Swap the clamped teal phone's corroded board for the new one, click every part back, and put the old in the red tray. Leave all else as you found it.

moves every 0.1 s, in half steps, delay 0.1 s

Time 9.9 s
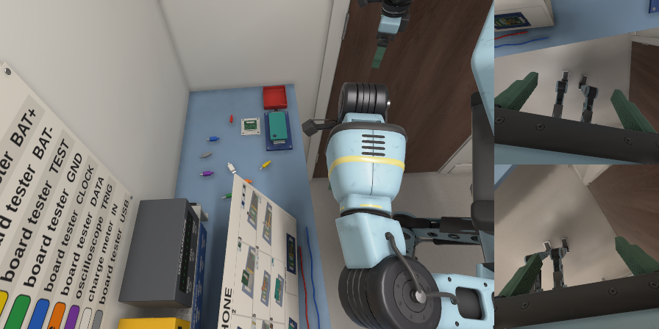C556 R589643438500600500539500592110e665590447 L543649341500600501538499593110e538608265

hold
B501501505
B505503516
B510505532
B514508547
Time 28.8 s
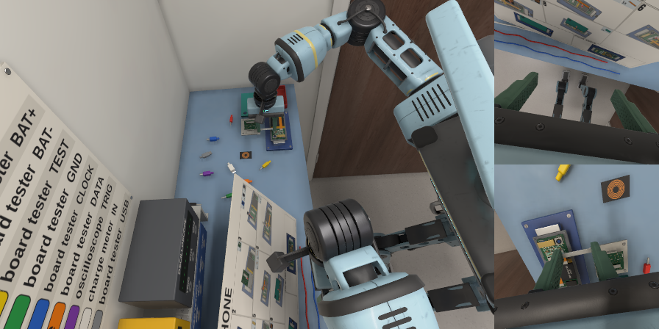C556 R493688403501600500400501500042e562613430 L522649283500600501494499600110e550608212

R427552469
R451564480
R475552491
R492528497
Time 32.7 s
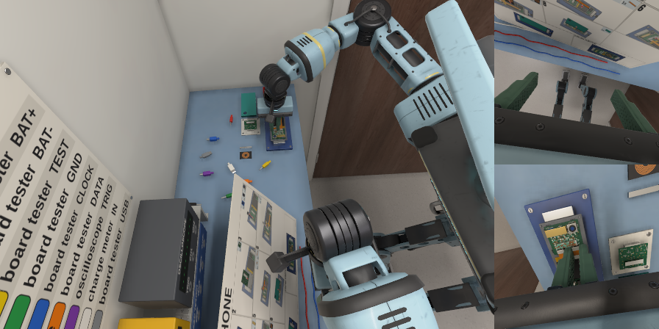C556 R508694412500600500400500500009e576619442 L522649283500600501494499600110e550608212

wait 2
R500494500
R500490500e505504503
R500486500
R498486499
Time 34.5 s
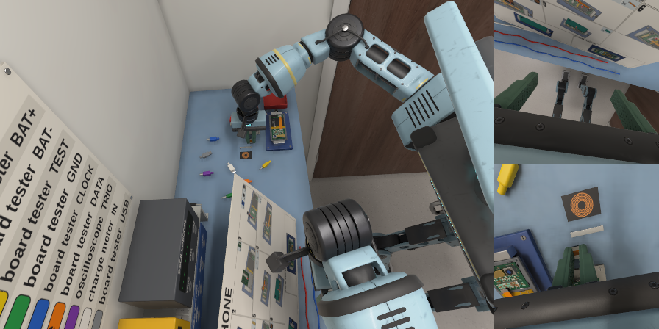C556 R487700405500600500400500500009e556619427 L522649283500600501494499600110e550608212

hold
R502502501500500500500
hold
R502502501500500500510
R500502500500500500506
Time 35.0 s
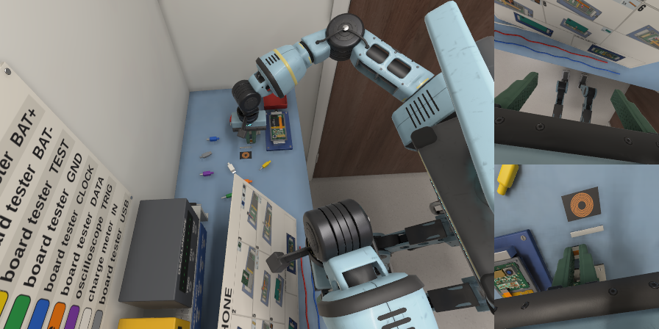C556 R487700405500600500400500500015e556619427 L522649283500600501494499600110e550608212

R500500500
hold
hold
hold
hold
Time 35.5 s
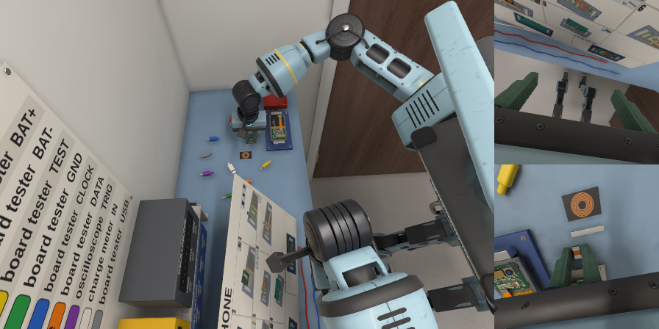C556 R487700405500600500400500500015e556619427 L522649283500600501494499600110e550608212

R500490500
R502476501
R517456504
R535442509
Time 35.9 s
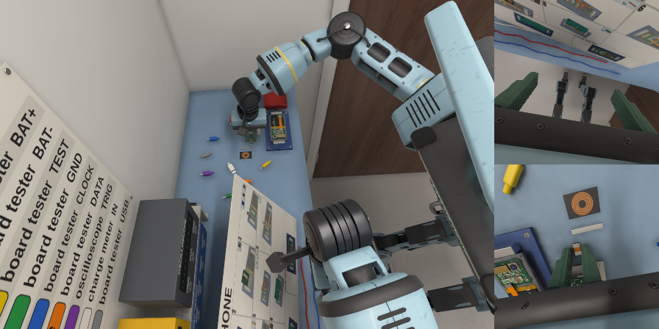C556 R489694406500600500400500500015e558617428 L522649283500600501494499600110e550608212

R558448517
R577464522
R586482526
R583500523
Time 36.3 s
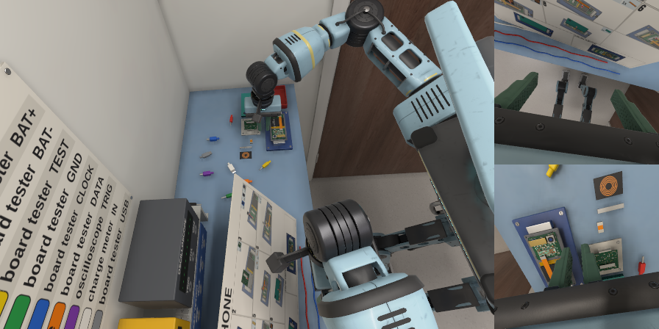C556 R505687410499600500400499500015e573615439 L522649283500600501494499600110e550608212

R567516518
R546526511
R524520507
R509508501501500498500
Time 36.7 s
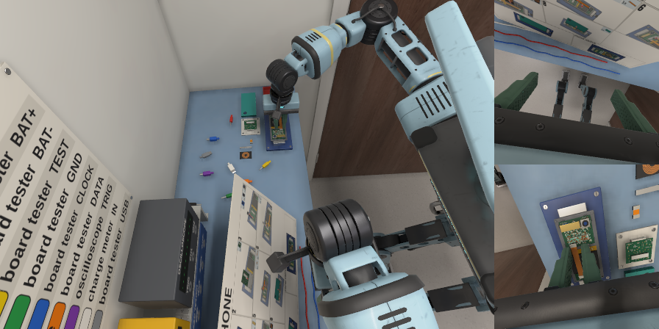C556 R514691412499600500400499500015e582620445 L522649283500600501494499600110e550608212

hold
R500500500
hold
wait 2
R499500502
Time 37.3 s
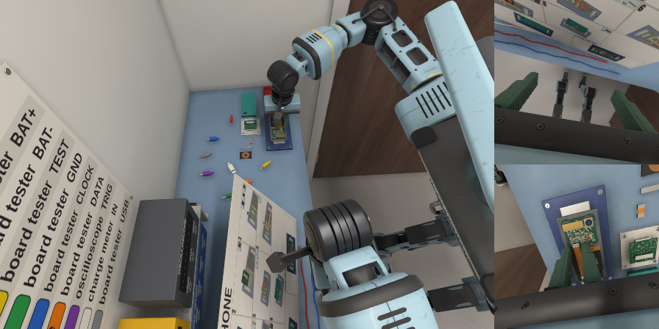C556 R514691412500600500400500500015e582620445 L522649283500600501494499600110e550608212

hold
hold
hold
R500506500
R500512500
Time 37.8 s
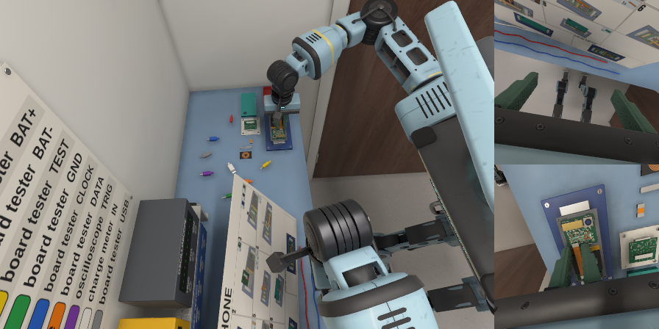C556 R514692413500600500400500500015e582620445 L522649283500600501494499600110e550608212

R500512500
R500508500
hold
hold
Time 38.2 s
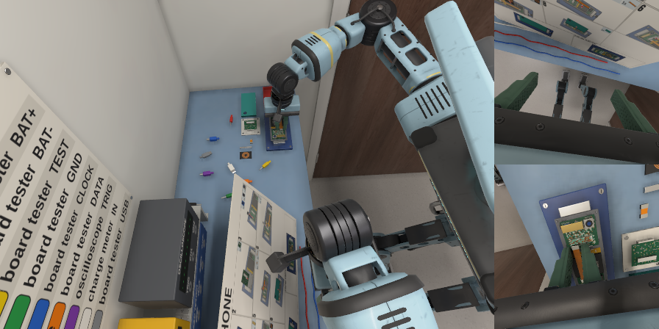C556 R514693413500600500400500500015e581621445 L522649283500600501494499600110e550608212

R500500500500500500485
hold
hold
hold
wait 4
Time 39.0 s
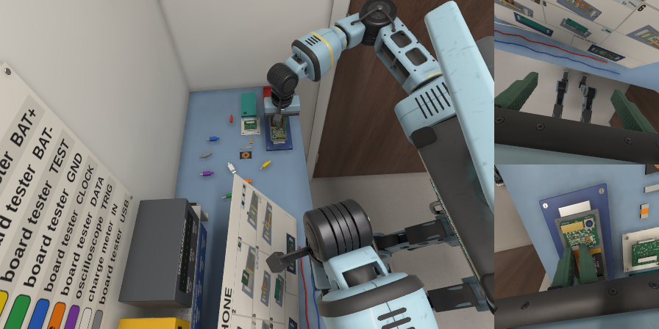C556 R514693413500600500400500500009e581621445 L522649283500600501494499600110e550608212

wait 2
R500496500
R500490500
R500486500
R498484499
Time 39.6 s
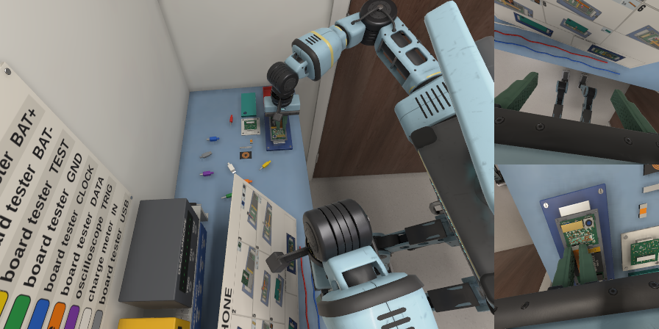C556 R514692413500600500400500500009e582620445 L522649283500600501494499600110e550608212

R488482497
R474480492
R451484487
R431488481
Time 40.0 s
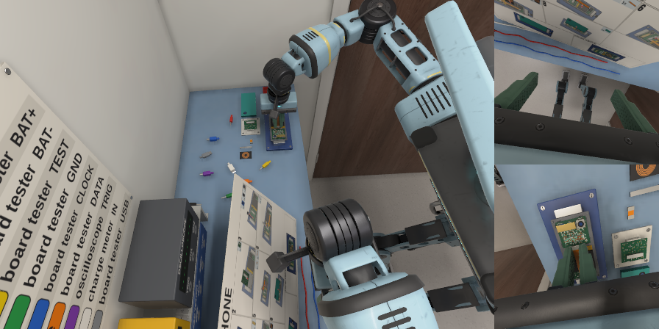C556 R508688411500600500400500500009e576616441 L522649283500600501494499600110e550608212

R414494474e426484449
R405500473
R401510473
R401516473
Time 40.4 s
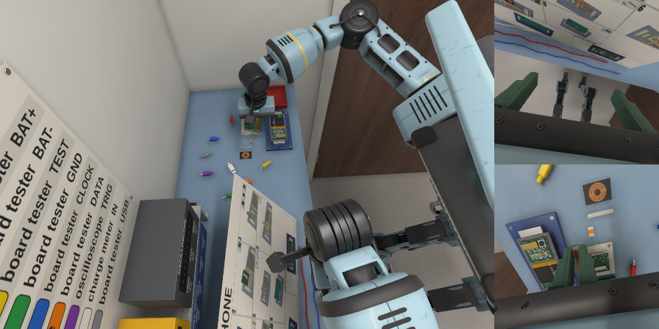C556 R485688405501600500400501500009e559614428 L522649283500600501494499600110e550608212

R411526475
R422534480
R442544486
R461550491
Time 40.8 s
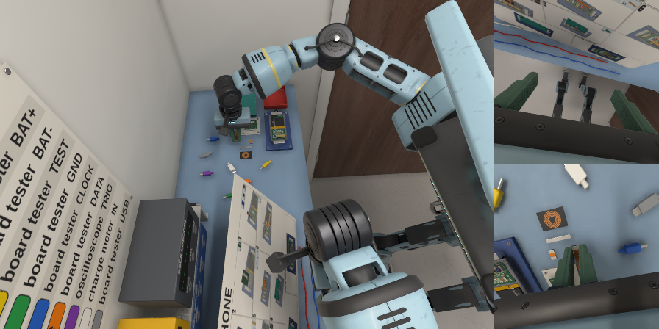C556 R472695401501600500400501500009e545621414 L522649283500600501494499600110e550608212

R481538497
R494522501
R502510501
R502504501
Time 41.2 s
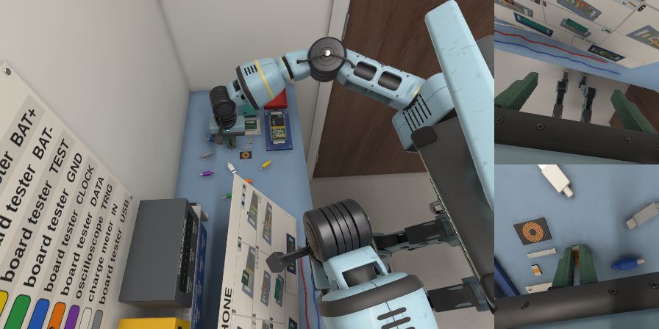C556 R469700401499600500400499500009e543625412 L522649283500600501494499600110e550608212

hold
hold
R502502501500500500510
R502502501500500500506
hold
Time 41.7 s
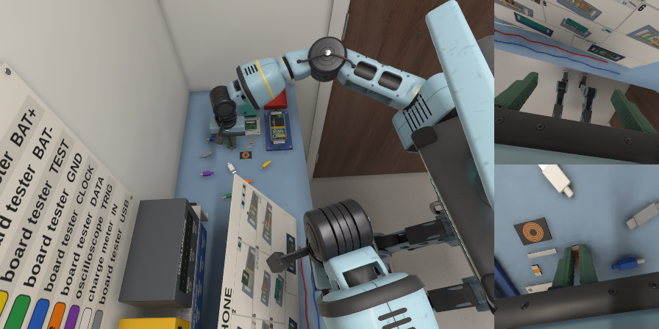C556 R469700401500600500400500500015e543625412 L522649283500600501494499600110e550608212

hold
R500498500
hold
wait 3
R500490500
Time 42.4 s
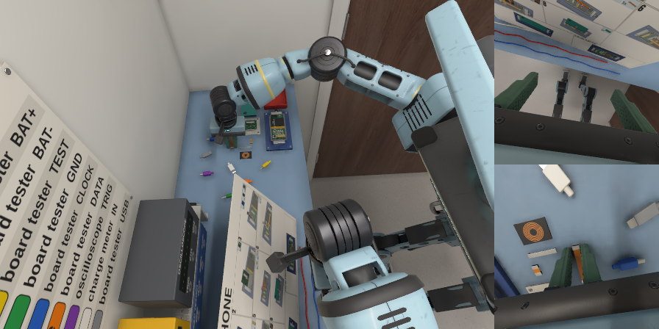C556 R469700401500600500400500500015e543625412 L522649283500600501494499600110e550608212

R502480501500504500500
R513462502500526500500
R531450504498552499500
R554450505498574499500
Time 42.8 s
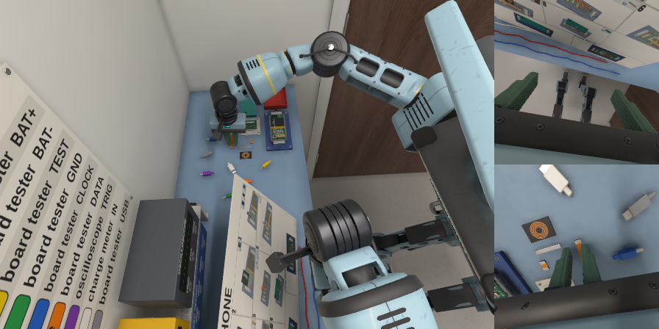C556 R472693401500600500402500519015e546619415 L522649283500600501494499600110e550608212

R572462507500588500500
R584476507500594500500
R588488508498596499500
R585498508499596497500
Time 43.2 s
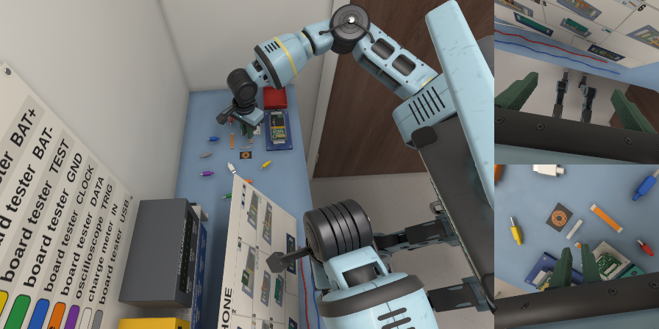C556 R489687402499600500435499576015e559610426 L522649283500600501494499600110e550608212

R582508506499596497500
R566516505500584500500
R547524505500570500500
R524518504498544499500
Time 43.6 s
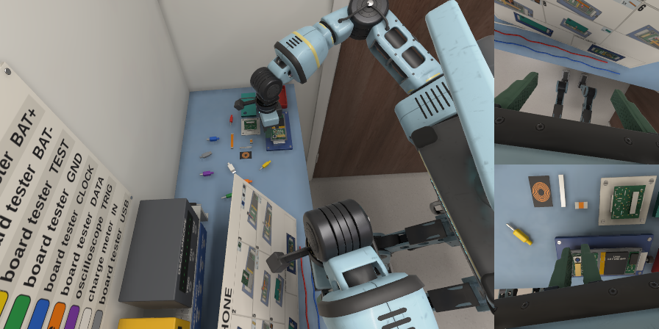C556 R503690403499600500492500600015e569607433 L522649283500600501494499600110e550608212

R507508500
hold
R500500500501500498500
hold
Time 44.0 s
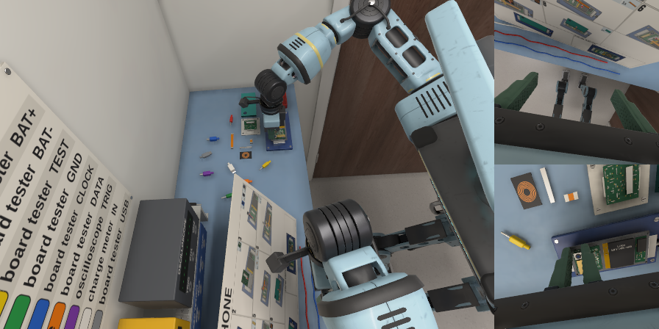C556 R504691403500600500500500600015e569607433 L522649283500600501494499600110e550608212

hold
R500506500
R500510500
R500512500
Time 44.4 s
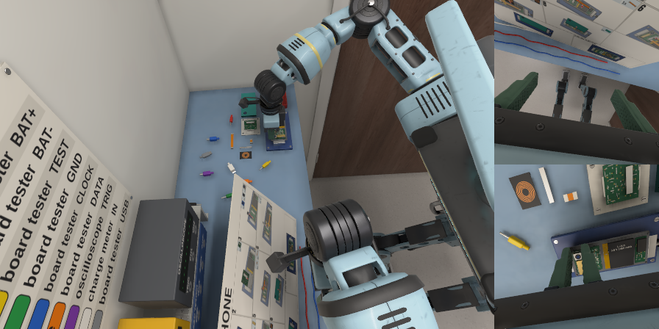C556 R504692403500600500500500600015e569607433 L522649283500600501494499600110e550608212

R500508500
hold
hold
R500500500500500500485
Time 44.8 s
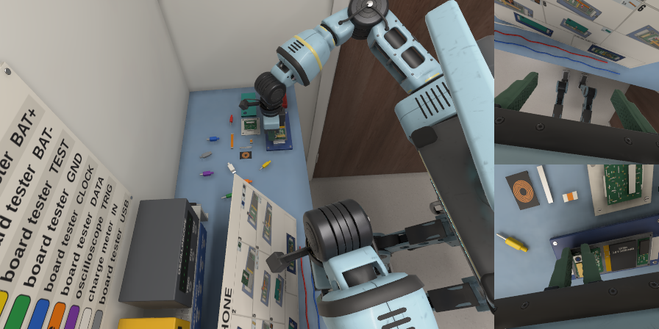C556 R504693403500600500500500600015e569608433 L522649283500600501494499600110e550608212

hold
hold
hold
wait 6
R498496499
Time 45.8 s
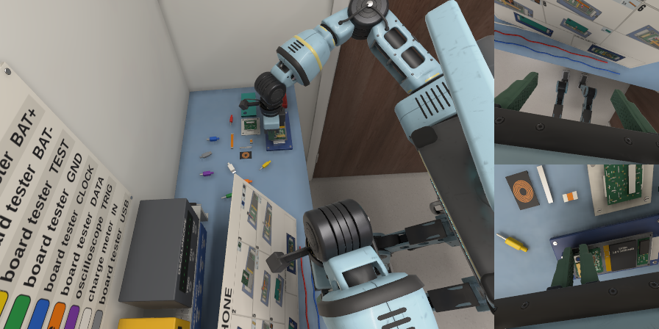C556 R504693403500600500500500600011e569608433 L522649283500600501494499600110e550608212

R500490500e502492497
R500488500e504492498
R498486499e504492498
R493480493
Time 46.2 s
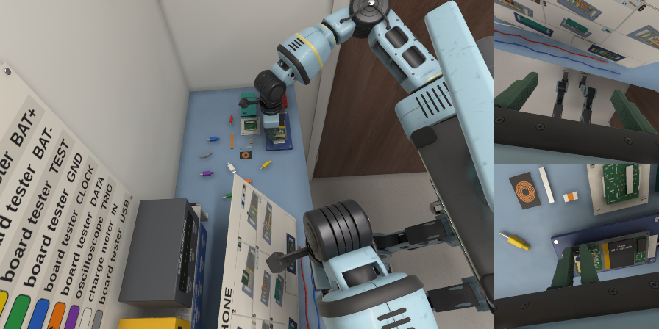C556 R504691403500600500500500600011e569606432 L522649283500600501494499600110e550608212

R483474489
R472482481
R463496473
R458514470
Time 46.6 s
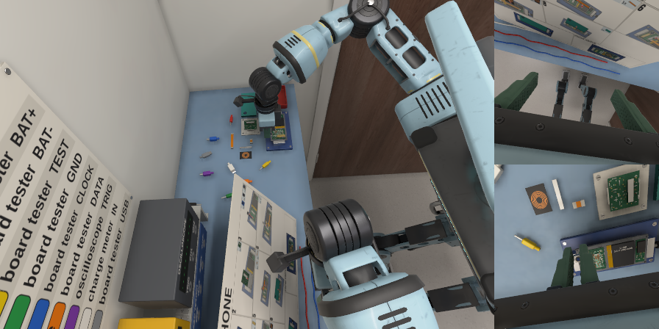C556 R498687399501600500500500600011e564605428 L522649283500600501494499600110e550608212

R458528472
R468550479
R479562484
R488550492
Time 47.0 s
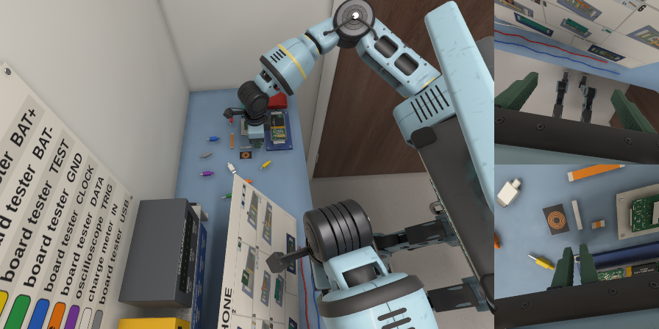C556 R492697395501600500500500600011e556609422 L522649283500600501494499600110e550608212

R495526497499500502500e493518503
R500508500
hold
hold
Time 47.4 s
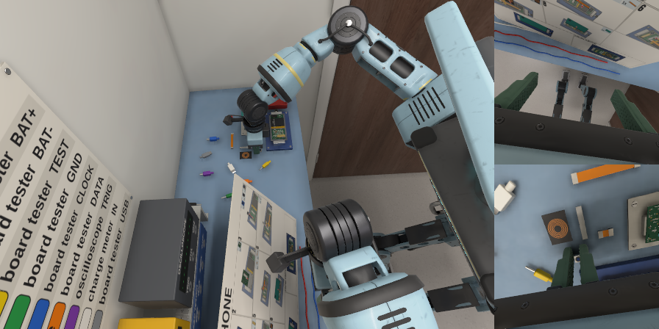C556 R491700394500600500500500600011e555611422 L522649283500600501494499600110e550608212

hold
R500502500500500500510
R500500500500500500506
hold
hold
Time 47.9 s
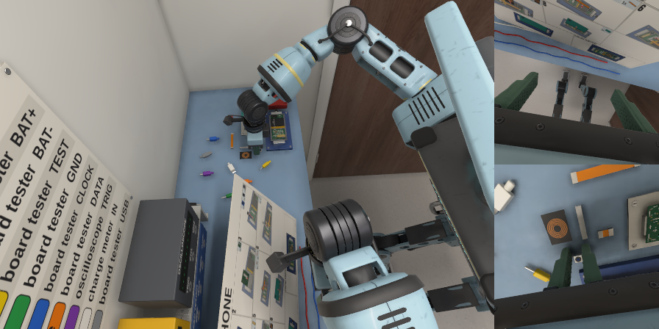C556 R491700394500600500500500600017e555611422 L522649283500600501494499600110e550608212

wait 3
R500492500
R502480501500496500500
R509462504500474500500
R521450509500448500518
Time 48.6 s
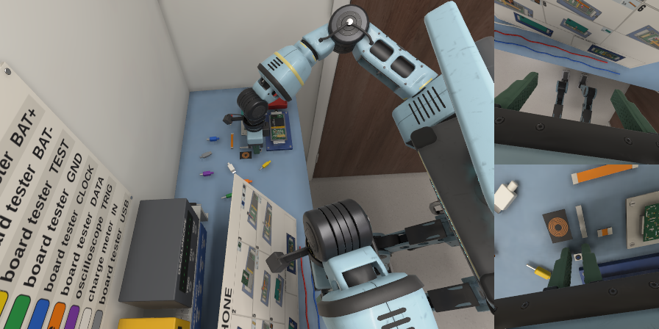C556 R492697395500600500497500600017e557610423 L522649283500600501494499600110e550608212

R533452515500424500500
R544464520500412500500
R553478525501404498500
R557488526503398499500
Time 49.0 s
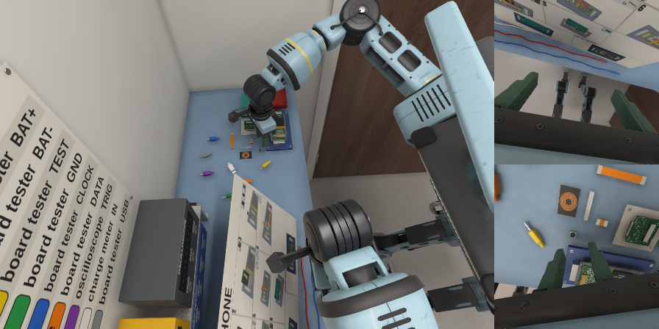C556 R501687399500600500435500576035e567609432 L522649283500600501494499600110e550608212

R554498524500400500500
R551508521500404500500
R537518517501418498500
R524524511501434498500
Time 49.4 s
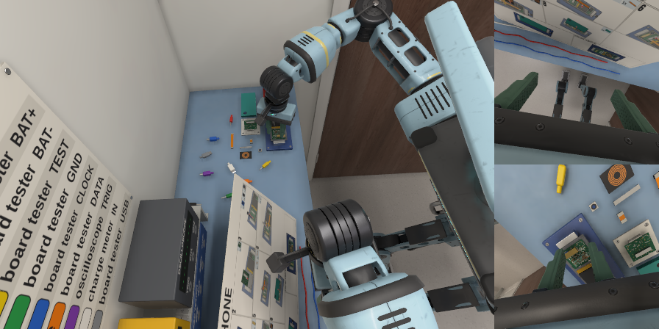C556 R511688403499600500403499523035e576615440 L522649283500600501494499600110e550608212

R511524505501462498500
R503518502
R500512500
R500508500
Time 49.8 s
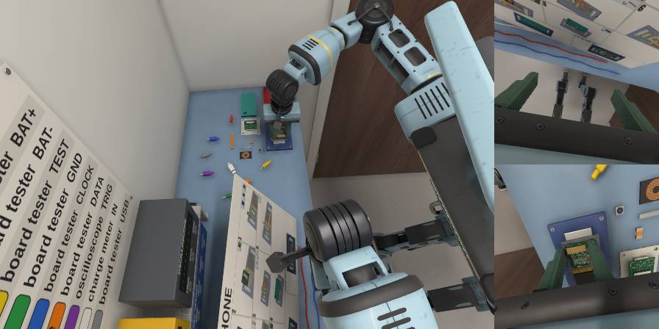C556 R513692404500600500400500500035e576616441 L522649283500600501494499600110e550608212

hold
R500500500500500500465
hold
hold
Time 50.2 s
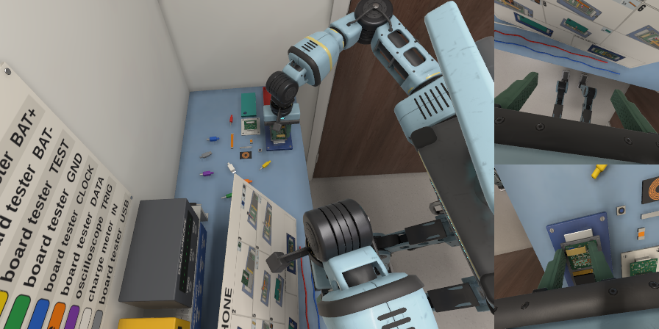C556 R513693404500600500400500500028e576617441 L522649283500600501494499600110e550608212

R500500500
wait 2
R500496500
R500490500
R500486500
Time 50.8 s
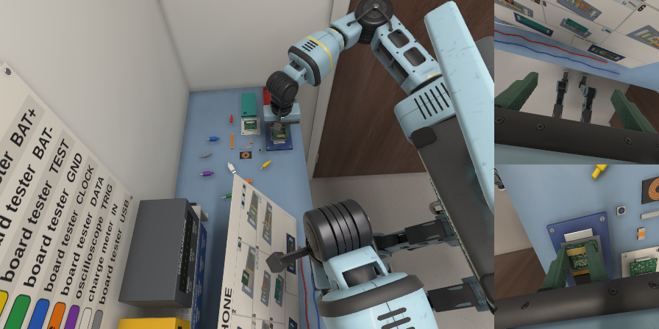C556 R513692404500600500400500500027e577616441 L522649283500600501494499600110e550608212

R501486498
R500480488
R501474477
R504480462
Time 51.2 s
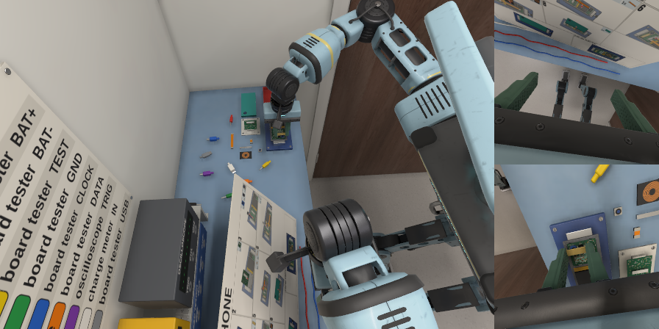C556 R513687400500600500400500500027e576614440 L522649283500600501494499600110e550608212

R504494450
R504514443
R503530445
R503550456
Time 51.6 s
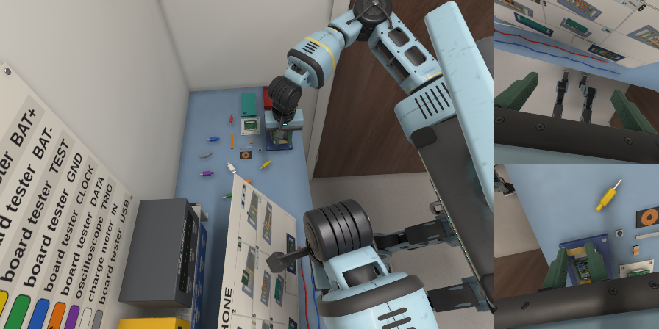C556 R514691389500600501400500500027e570611435 L522649283500600501494499600110e550608212

R504562469
R503552485
R501528496
R500510500499500502500
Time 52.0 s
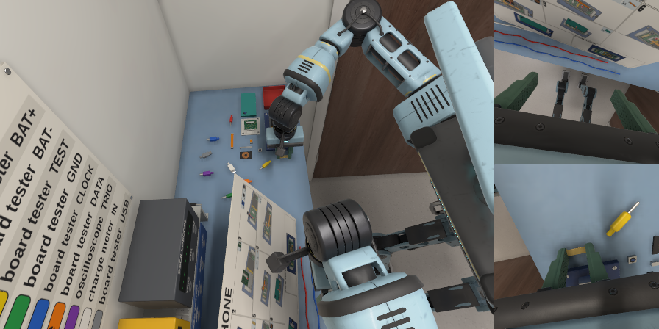C556 R514700386500600500400500500027e566613433 L522649283500600501494499600110e550608212

hold
hold
hold
R500502500500500500510
R500500500500500500506
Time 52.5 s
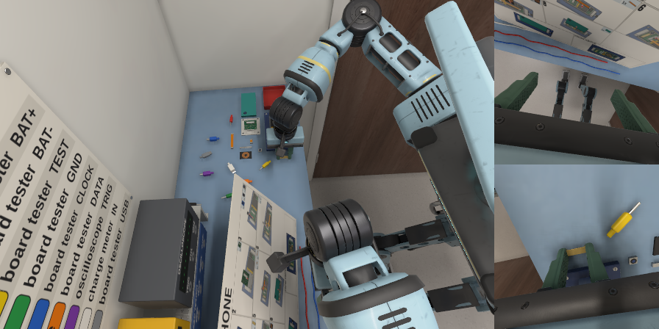C556 R514700386500600500400500500034e566613433 L522649283500600501494499600110e550608212

hold
hold
hold
hold
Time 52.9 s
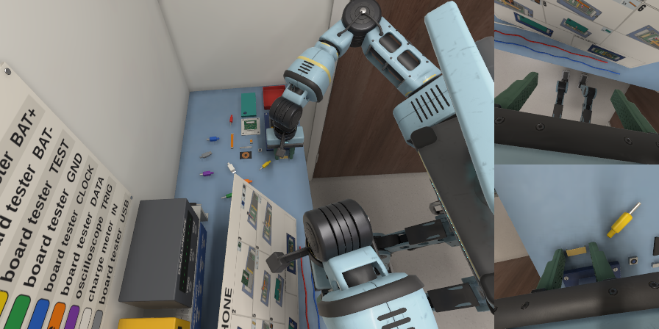C556 R514700386500600500400500500037e566613433 L522649283500600501494499600110e550608212

hold
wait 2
R500492500
R499480502500504500500
R497462508500526500500
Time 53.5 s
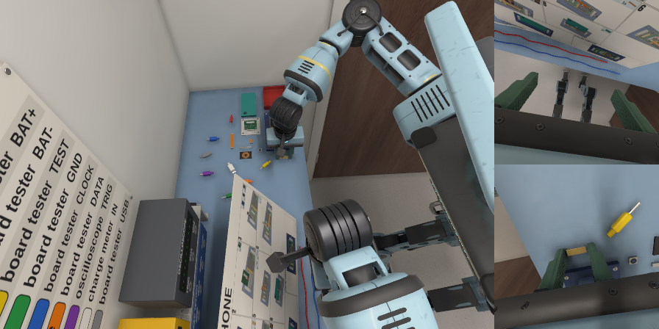C556 R514699386500600500400500500033e566612433 L522649283500600501494499600110e550608212

R497450515500554500478
R495452526500574500500e523492513
R490462537500588500500e523494513
R487476544500598500500
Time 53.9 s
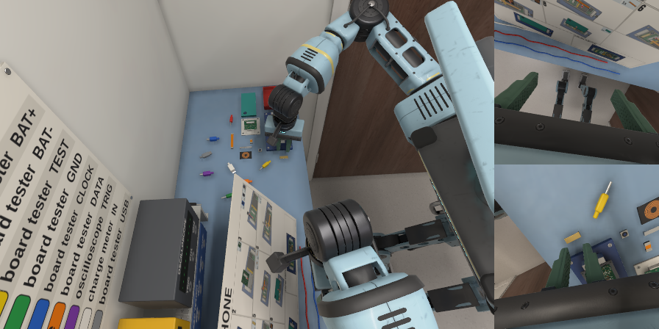C556 R513688391500600500413500550011e571610436 L522649283500600501494499600110e550608212

R489488546500600500500
R490500544500600500500
R491508539500594500500
R492518531500584500500
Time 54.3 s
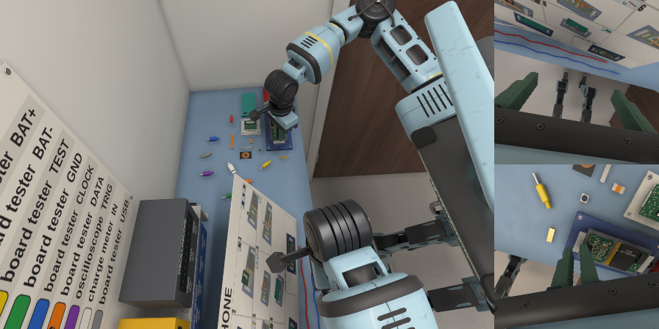C556 R511687399500600500461500592011e574609437 L522649283500600501494499600110e550608212

R494522520500566500500
R498516511500538500500
hold
hold
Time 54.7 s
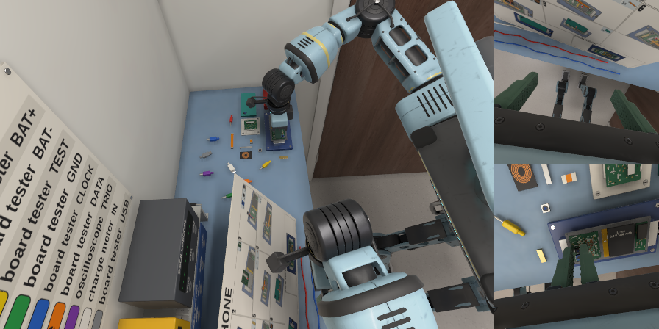C556 R510691403500600500500500600011e574609437 L522649283500600501494499600110e550608212

hold
R500508500
R500514500500500500500
R500514500
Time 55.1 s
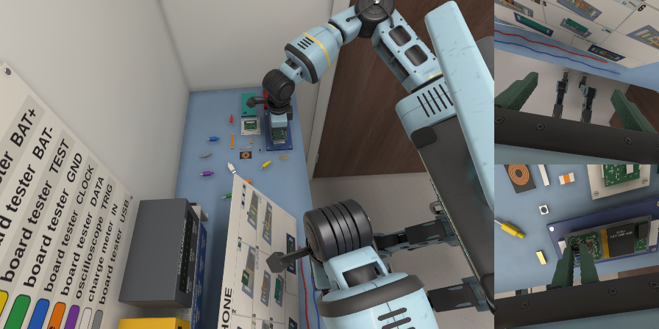C556 R510692403500600500500500600011e574610437 L522649283500600501494499600110e550608212

R500508500
R500504500
hold
R500500500500500500489
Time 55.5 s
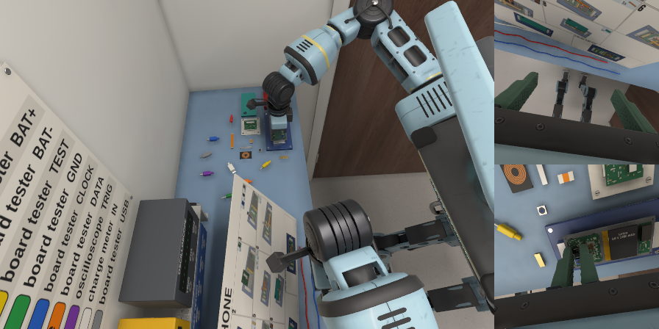C556 R510693403500600500500500600011e573610437 L522649283500600501494499600110e550608212

hold
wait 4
R500496500
R500490500
R500486500
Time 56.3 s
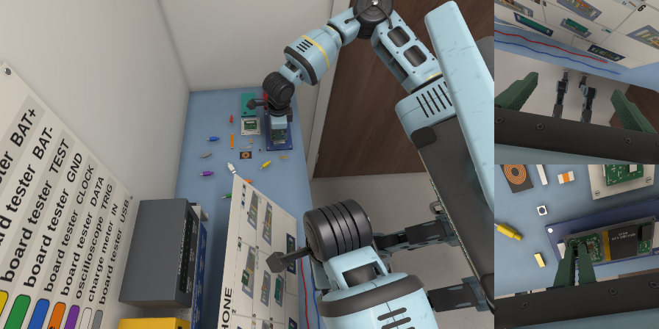C556 R510693403500600500500500600007e574610437 L522649283500600501494499600110e550608212

R500484500
R490478501
R478474500
R463482497
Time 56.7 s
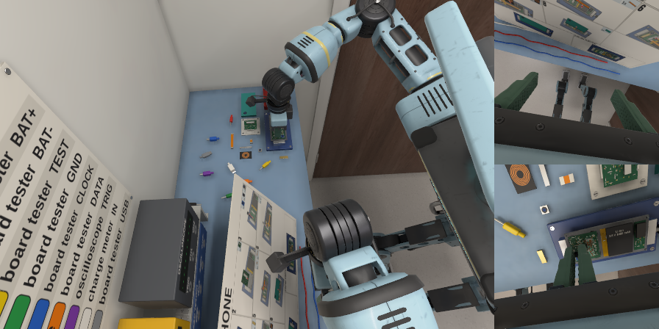C556 R509689403500600500500500600007e573608436 L522649283500600501494499600110e550608212

R453494498
R446512498
R449530497
R458552499
